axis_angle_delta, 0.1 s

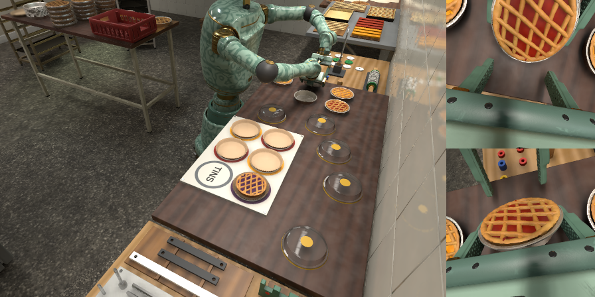R 517 16 40, 0 71 -70, 100 1 1, 105. L 517 90 37, -1 -51 -86, -100 -3 3, 84. Base. Camera 714 -1460 790, -34 67 -66, 89 45 0

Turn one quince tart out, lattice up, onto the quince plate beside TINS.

right position: 0.0 0.0 0.0; gripper: 10.0
left position: 0.1 1.4 1.8; rotation: -0.46 0.78 0.43 9.0
base: 0.0 0.0 0.0
